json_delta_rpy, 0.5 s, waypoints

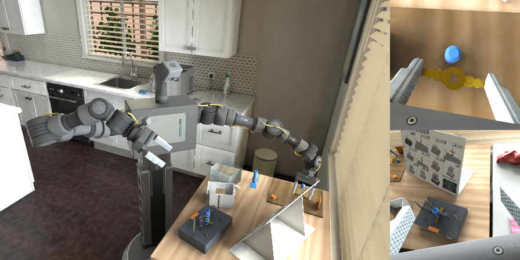R 507 -119 489, 41 71 -58, 86 -50 0, 110. L 450 708 43, 27 -43 -86, -85 -53 0, 79. Base. Camera 1372 -379 1016, -83 36 -42, 38 92 4

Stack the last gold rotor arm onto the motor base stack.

{"right": {"position": {"x": -1.0, "y": -1.3, "z": 0.3}, "rotation": {"roll": 0.1, "pitch": 0.0, "yaw": 0.0}}, "left": {"position": {"x": 5.2, "y": -176.7, "z": 106.2}, "rotation": {"roll": 0.1, "pitch": 0.1, "yaw": -0.9}, "grip": 0.67}}
